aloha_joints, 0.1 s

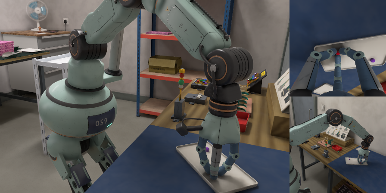R joints 12 44 69 3 57 -124, 584 -133 819, 0 0 -100, -34 94 1, 10, tips 0 -12 147, 11 6 147, -12 7 147. Torso joints 199. Base. Camera 773 -633 1172, -60 73 -32, 77 64 2
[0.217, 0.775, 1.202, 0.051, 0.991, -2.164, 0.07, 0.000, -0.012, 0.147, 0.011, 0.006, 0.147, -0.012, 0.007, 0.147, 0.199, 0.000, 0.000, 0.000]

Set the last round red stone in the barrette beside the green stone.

[0.217, 0.758, 1.207, 0.051, 1.002, -2.163, 0.00, 0.000, -0.011, 0.147, 0.009, 0.005, 0.146, -0.010, 0.006, 0.145, 0.199, 0.000, 0.000, 0.000]
